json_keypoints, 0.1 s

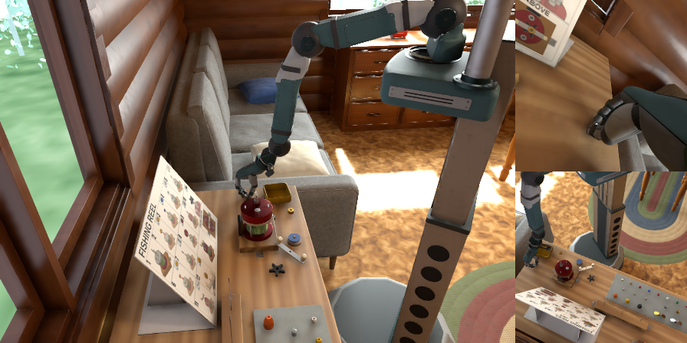R 555 183 15, -1 6 -100, 97 23 0, 7, tips 21 34 125, 20 59 125, 4 54 124. Base. Camera -72 1126 839, 44 -72 -54, -86 -51 -1
{"arm": {"points": [556.6, 175.2, 134.6, 541.8, 179.6, 14.8, 568.3, 185.9, 14.9], "thumb": [21.5, 34.2, 124.5], "index": [20.2, 58.5, 124.9], "middle": [3.9, 54.4, 123.7]}, "base": [0.0, 0.0, 0.000]}

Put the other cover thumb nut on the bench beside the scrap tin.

{"arm": {"points": [556.6, 175.2, 134.3, 540.4, 179.3, 14.5, 569.5, 186.3, 14.6], "thumb": [22.5, 32.2, 124.6], "index": [20.2, 60.6, 125.0], "middle": [3.9, 56.4, 123.7]}, "base": [0.1, 0.0, -0.001]}
